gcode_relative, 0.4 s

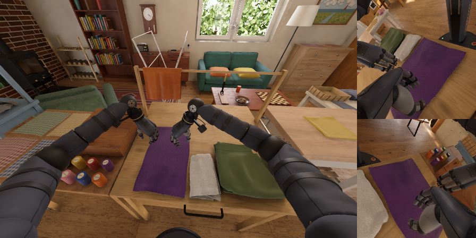R 531 -24 926, 11 -21 -97, -27 93 -24, 37, tips 15 21 124, 21 73 125, 4 73 126, -12 73 121, -28 75 109. L 548 174 926, 13 20 -97, 39 89 23, 37, tips 15 -21 124, 21 -73 125, 4 -72 125, -13 -73 121, -27 -75 109. Base. Head 0 41. Camera 134 0 1438, 75 0 -66, 0 -100 0

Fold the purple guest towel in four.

T1 G91 G1 X28.4 Y-6.8 Z0.7 A2.9 B2.9 C-15.2 S36.5
T2 G91 G1 X27.9 Y-5.6 Z1.0 A-2.5 B2.9 C13.0 S36.5
